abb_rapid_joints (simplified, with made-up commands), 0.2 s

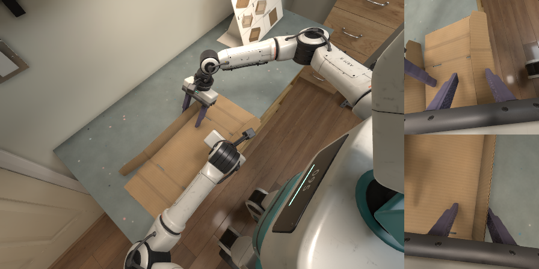R joints 82 34 -94 78 -80 64 -50, 548 -101 20, 5 38 -93, 100 1 5, 65. L joints 52 17 -73 120 -136 81 -4, 366 -94 48, 25 -48 -84, -96 0 -29, 66. Torso joints 365. Base. Camera 237 179 688, 30 -34 -89, -76 -65 -1
T_ROB_R: MoveAbsJ [81.6,33.6,-93.6,78.5,-80.2,63.5,-50.3], v10, fine, tool0;
T_ROB_R: g_MoveTo 64.5;
T_ROB_L: MoveAbsJ [52.4,17.2,-72.6,119.9,-135.8,81.1,-4.3], v10, fine, tool0;
T_ROB_L: g_MoveTo 66.0;
Set_torso [364.7];
Set_base [0.0,0.0,0.0];

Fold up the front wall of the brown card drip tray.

T_ROB_R: MoveAbsJ [80.9,33.4,-94.0,78.4,-80.4,63.2,-50.3], v50, fine, tool0;
T_ROB_R: g_MoveTo 65.6;
T_ROB_L: MoveAbsJ [52.0,17.2,-73.6,118.7,-138.0,80.6,-4.5], v40, fine, tool0;
T_ROB_L: g_MoveTo 65.6;
Set_torso [363.4];
